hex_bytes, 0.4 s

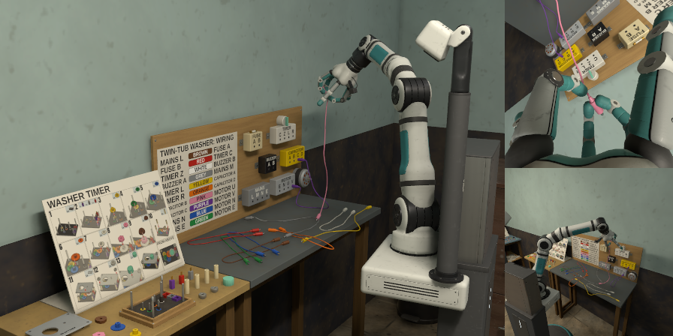R 275 259 2346, -57 72 39, -59 -69 42, 19, tips 0 -17 133, 112 -36 130, 11 14 133, -11 14 133, -113 -37 129. Base. Camera 721, 0 22 97, 100 0 0

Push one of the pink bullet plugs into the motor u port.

4A76159E08E4800805E4780080080080080080080080080080C7FF801800800800800800800
